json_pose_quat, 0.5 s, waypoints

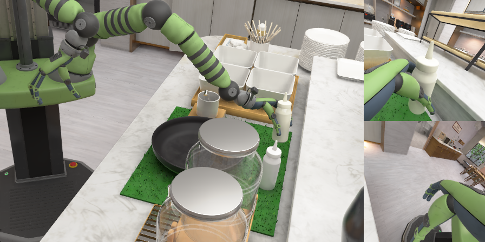R 510 97 290, -1 4 -100, 2 -100 -4, 102, tips 15 -18 143, 23 98 144, 7 99 144. L 602 892 129, 66 43 -62, 49 -87 -9, 56, tips 14 -4 147, 23 -72 144, 5 -78 146. Camera 1776 45 1013, -79 30 -54, 31 95 7
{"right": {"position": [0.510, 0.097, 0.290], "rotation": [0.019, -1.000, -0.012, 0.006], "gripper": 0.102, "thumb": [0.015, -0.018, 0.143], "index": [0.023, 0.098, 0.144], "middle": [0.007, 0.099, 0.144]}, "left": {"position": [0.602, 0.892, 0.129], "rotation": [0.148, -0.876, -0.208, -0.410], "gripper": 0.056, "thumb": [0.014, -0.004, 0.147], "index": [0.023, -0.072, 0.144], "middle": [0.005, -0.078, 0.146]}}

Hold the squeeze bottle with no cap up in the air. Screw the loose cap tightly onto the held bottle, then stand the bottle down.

{"left": {"position": [0.605, 0.898, 0.068], "rotation": [0.170, -0.866, -0.242, -0.404], "gripper": 0.041, "thumb": [0.015, -0.028, 0.149], "index": [0.021, -0.053, 0.139], "middle": [0.006, -0.066, 0.143]}}
